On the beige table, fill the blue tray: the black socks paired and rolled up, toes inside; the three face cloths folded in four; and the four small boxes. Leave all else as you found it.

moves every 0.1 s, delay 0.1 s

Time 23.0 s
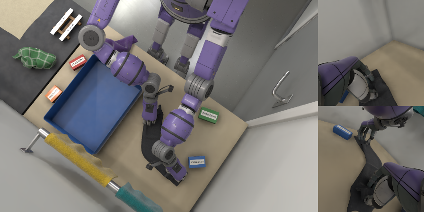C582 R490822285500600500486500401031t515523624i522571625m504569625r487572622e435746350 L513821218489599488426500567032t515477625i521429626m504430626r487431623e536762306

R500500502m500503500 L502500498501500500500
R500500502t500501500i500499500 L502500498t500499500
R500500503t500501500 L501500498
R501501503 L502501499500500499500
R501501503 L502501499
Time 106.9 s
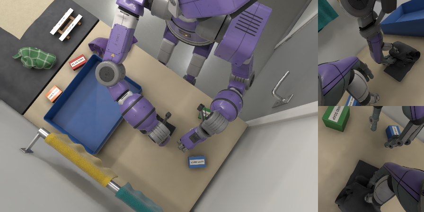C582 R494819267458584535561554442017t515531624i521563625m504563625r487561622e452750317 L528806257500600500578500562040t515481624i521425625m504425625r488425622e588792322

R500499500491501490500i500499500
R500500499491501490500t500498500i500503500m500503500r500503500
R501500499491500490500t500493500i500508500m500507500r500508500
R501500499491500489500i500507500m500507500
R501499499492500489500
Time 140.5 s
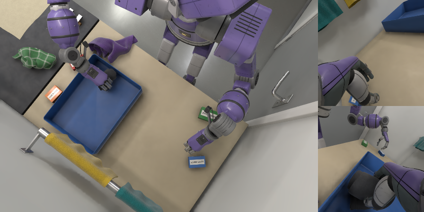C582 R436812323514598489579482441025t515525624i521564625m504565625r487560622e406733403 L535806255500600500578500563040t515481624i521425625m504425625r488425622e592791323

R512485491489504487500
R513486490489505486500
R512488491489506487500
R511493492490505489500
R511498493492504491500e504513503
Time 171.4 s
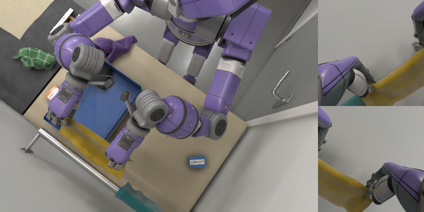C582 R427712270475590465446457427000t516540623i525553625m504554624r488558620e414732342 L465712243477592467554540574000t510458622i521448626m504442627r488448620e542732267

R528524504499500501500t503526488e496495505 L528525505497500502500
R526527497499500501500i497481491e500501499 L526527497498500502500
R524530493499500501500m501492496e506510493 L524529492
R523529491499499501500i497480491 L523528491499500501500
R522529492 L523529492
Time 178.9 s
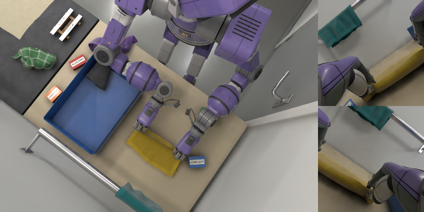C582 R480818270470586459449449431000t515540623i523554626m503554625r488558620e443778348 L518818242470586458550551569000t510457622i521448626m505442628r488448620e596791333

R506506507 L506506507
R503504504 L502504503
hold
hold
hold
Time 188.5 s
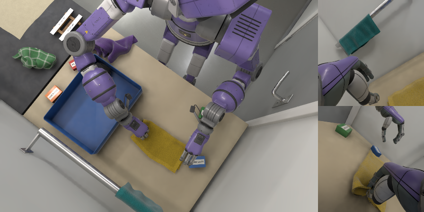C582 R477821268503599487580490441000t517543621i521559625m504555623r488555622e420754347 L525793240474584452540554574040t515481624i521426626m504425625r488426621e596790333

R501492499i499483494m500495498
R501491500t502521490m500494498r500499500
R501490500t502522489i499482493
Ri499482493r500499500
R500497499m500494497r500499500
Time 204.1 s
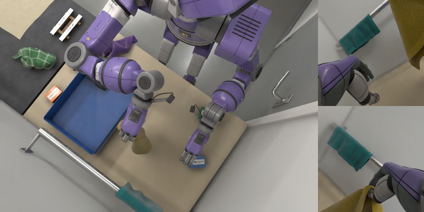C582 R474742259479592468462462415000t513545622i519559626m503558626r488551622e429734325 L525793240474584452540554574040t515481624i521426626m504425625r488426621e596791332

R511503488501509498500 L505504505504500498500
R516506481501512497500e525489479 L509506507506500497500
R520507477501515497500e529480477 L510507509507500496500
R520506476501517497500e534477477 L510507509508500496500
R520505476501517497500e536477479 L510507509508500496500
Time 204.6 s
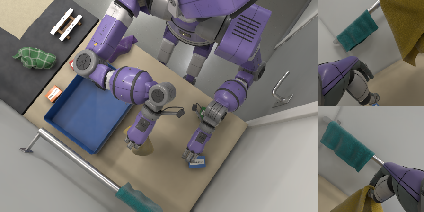C582 R480744251477594474446466423000t513545622i519559626m503558626r488551622e440730316 L528796243478588459542547578040t515481624i521426626m504425625r488426621e599789332

R520506476501516497500e538478481 L510508510508500496500
R521507476501516496500e541479484 L510508510508500496500
R520506476500516496500e543480487 L510507509508500496500
R519506476500516497500e547482489 L510507509507500495500
R515505482501512497500e539488493 L508506507506500496500
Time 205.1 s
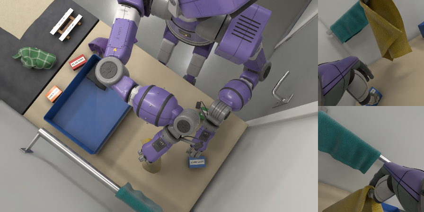C582 R491748239476596484423471443000t513545622i519559626m503559626r488551622e462718307 L534800249485595472545531584040t515481624i521426626m504425625r488426621e604787331

R509503489500508498500e526493497 L505503505504500498500
R500507496e507497500
R492514502500501499500e492499501
R487521504501500498500e483501502
R485525505e481507502
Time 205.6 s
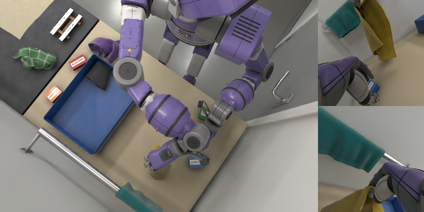C582 R494752234477597488415474454000t512545622i519559626m503559626r488551622e472714305 L536802252488597478546525585040t515481624i521426626m504425625r488426621e605786331

R484527506501500498500e480513503
R484527506501500498500e481514504
R483528506501499498500
R484526506501498498500
R483525507501498499500
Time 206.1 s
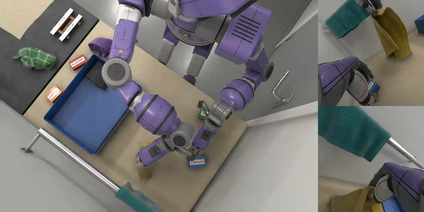C582 R486765237480597489415478453000t512545622i519558626m503559626r488551622e462720307 L536802252489597478546525585040t515481624i521426626m504425625r488426621e605786331

R482525507501497499500
R481525507501496498500
R480524507502495498500
R479523507502495498500e476507511
R479523507501494498500e476511513
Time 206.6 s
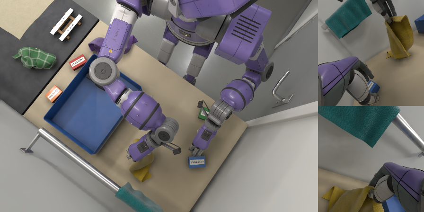C582 R476780241484598490418482446000t512545622i519558626m503559626r488551622e450728311 L536802252488597478546525585040t515481624i521426626m504425625r488426621e605786331

R479523507501493499500
R479523507501493499500
R479523508501491498500
R479522507501489498500
R479521507502487498500
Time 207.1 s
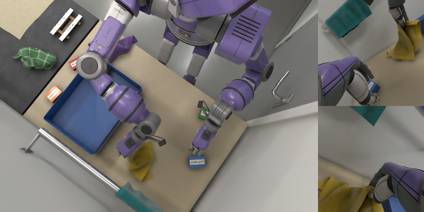C582 R466792244488599490424484437000t513545622i519559626m503558626r488551622e437733319 L536802251488597478546525585040t515481624i521426626m504425625r488426621e605786331

R480519506502485498500
R483515506501484499500
R485513505501483499500e480497518
R486512505502483499500
R485511504502484499500
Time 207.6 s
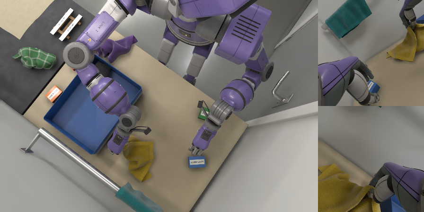C582 R455803248494599491446489417000t513545622i519559626m503558626r488551622e425735329 L536802252489597478546525585040t515481624i521426626m504425625r488426621e605786331

R489509503501487498500
R492506502500491499500
R497503501500496500500
R499501500
hold
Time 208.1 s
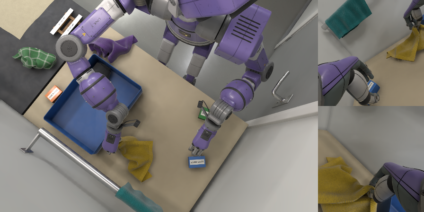C582 R450807250497600492464491407000t513544622i519559626m503558626r488551622e420734335 L536802252489597478546525585040t515481624i521426626m504425625r488426621e605786331

R500500500
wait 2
L492502501501499500500t500498500i500502500m500501500r500501500
L483504501502499500500t500497500m500500501r500503500
L474506502503499500500t501488498i500507499m500503500
L469506502504498501500t500498500i500502500m500504500
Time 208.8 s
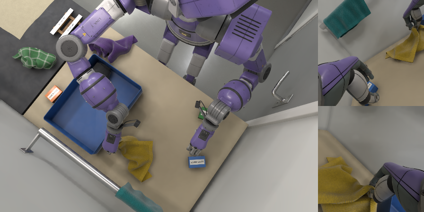C582 R450807250497600492464491407000t513544622i519559626m503558626r488551622e420735335 L533803252489597480545523586038t515479624i521427626m504425625r488427621e602787330

L466507502505498501500t500492498i500505499m500503499
L466507503504498500500t499504501i500498500m500502500
L467507503504498500500
L467507502504498501500
L467507501504499501500
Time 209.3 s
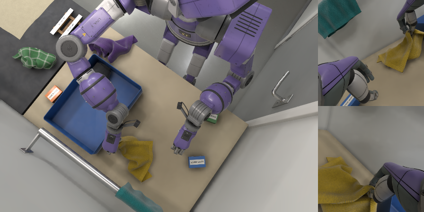C582 R450807249497600492464491407000t513544622i519559626m503558626r488551622e420735335 L515807253489598487542517589030t515475624i521430625m504429625r488429621e585793325

L467509500503499500500
L467510499503500499500e479499484
L468510498503500499500e484496479
L469510497503500499500e485494476
L469512498503500499500e487492475
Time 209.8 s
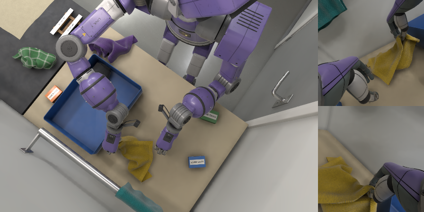C582 R450807250497600492464491407000t513544622i519559626m503558626r488551622e420735335 L498811253490599493540511591033t515477625i521429625m504429625r488429621e571794318

L475518498502500499500e492493480
L482522498e492497492
L491520499
L497515501
L500509501
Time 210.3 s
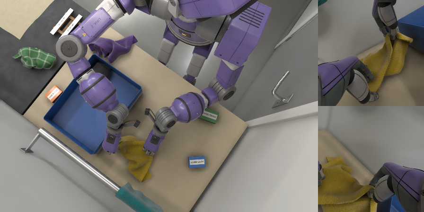C582 R450807249497600492464491407000t513544622i519559626m503558626r488551622e420735335 L486821252491600496541507591033t515477625i521429625m504429625r488429621e565791311

Lt500498500i500502500m500502500r500502500
L500503499t500496499i500501500m500501500r500505500
L499503498500500500500t501490498i500504499m500502499
L499503497499500500500t502481495i500509498m500505498r500504500
L499502498498500501500t503473491i499514497m500507498
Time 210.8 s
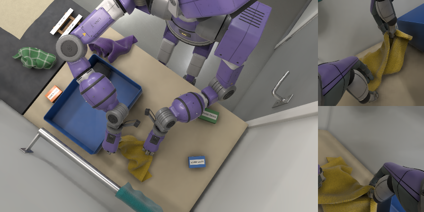C582 R450807250497600492464491407000t513544622i519559626m503558626r488551622e420735335 L485822252491599496541508591028t515474624i521431625m504431625r488432621e565791312

L500501498498500501500t502476491i499514497m500507499r500502500
L500501499498500501500i500511497m500506499r500503500
L500501498496500501500t501490496i500510497m500506499r500504500
L499501498495500502500i500510497m500506499r500504500
L499501498494500503500t501490496i499510497m500506499r500504500
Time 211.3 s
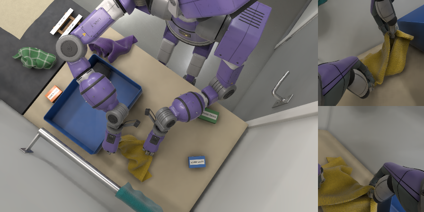C582 R450807250497600492464491407000t513544622i519559626m503558626r488551622e420735335 L485823251489599491540513591000t517451618i521441623m504439623r488437621e566792312

L500502499493500503500t501490496i499510497m500505499r500504500
L500502499491500504500t501489495m500505498
L500502499491500504500i500512496m500506499r500503500
L500501500494500503500t502488494m501506498r500503500
L500501500i500513495m501506498
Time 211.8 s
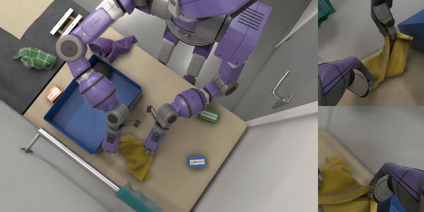C582 R450807250497600492464491407000t513544622i519559626m503558626r488551622e420735335 L484823250483596477539528588000t516449618i520443624m504442623r488442621e569793317

Lt502487494m501506498r500502500
hold
Li499513495
Lt502487494i499514495m500507498r500501500
hold
L500497499502500499500t501493497i499510496m500505498r500499500
L500493499505500498500t499507503i499502499m500499500r500496500
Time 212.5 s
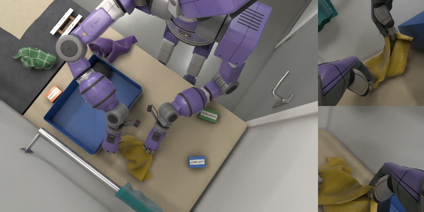C582 R450807250497600492464491407000t513544622i519559626m503558626r488551622e420735335 L484823250481595475539530587000t516449619i522443625m504444625r488445621e570794318

L500489499509498496500t499522506i500492501m500491501r500489500
L500487500512496495500t498518506i500497501m500496501r500495500e489493480
L500487500513495495500t499521504i500493501m500491501r500493500e488491478
L501489499512496495500t500514500i500490500m500490500r500491500e488491478
L500493499509498496500t500513500i500488500m500488500r500490500e492492481
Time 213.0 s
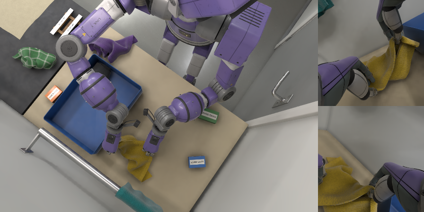C582 R450807249497600492464491407000t513544622i519559626m503558626r488551622e420735335 L485817250489599493535510593020t515471625i521437626m504436626r488436621e565791310

L500497499506499497500r500491500e497493486
L500498500t500504500
hold
hold
hold
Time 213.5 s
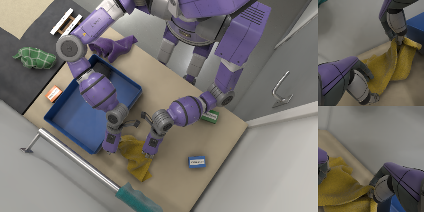C582 R450807249497600492464491407000t513544622i519559626m503558626r488551622e420735335 L485816250493600500534502594040t515481625i521426626m504426626r488425621e563788304

L500502497500502499500t500498500i500502500m500502500r500502500
L500505495500504498500
L501507494500505498500
L501509494501504498500
L501511496500503498500
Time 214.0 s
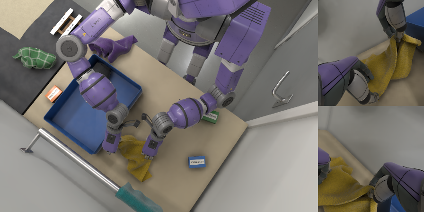C582 R450807249497600492464491407000t513544622i519559626m503558626r488551622e420735335 L485818248496600501539501592036t515479625i521428626m504428626r488427621e563787303

L500511499
L500509500500500500500
L501508500i499499500
hold
L501506501t500497500i500502500m500503500r500502500
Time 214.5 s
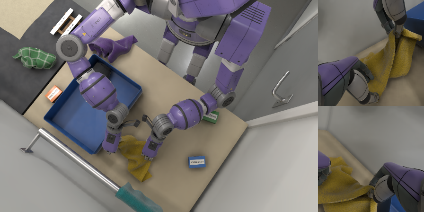C582 R450807250497600492464491407000t513544622i519559626m503558626r488551622e420735335 L485821247496600500541501591035t515479625i521429625m504428625r488427621e564787303

L502506502t500492498i500504499m500502499r500506500
L502506503t501483496i500509498m500505498r500506500
L503506504t502474492i499515497m501508498r500505500
L502504504t503475491i499515496m501508498
L502503504t502482493i499512497m500507499r500503500
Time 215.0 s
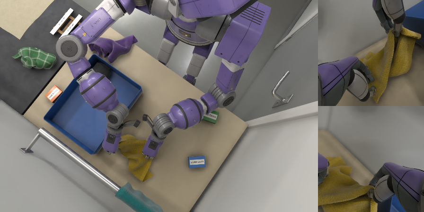C582 R450807250497600492464491407000t513544622i519559626m503558626r488551622e420735335 L486822248496600500541501591006t516458619i521439623m504435623r488434621e564788304

L502503504i500509498m500506499r500505500
L502502504t498518507i501493503m500497502r500501500
L502503504t498514508i501497503m500500503r500504500
L502503504t498511506i500498502m500500502r500504500
L502503504t499500502i500501501m500503501
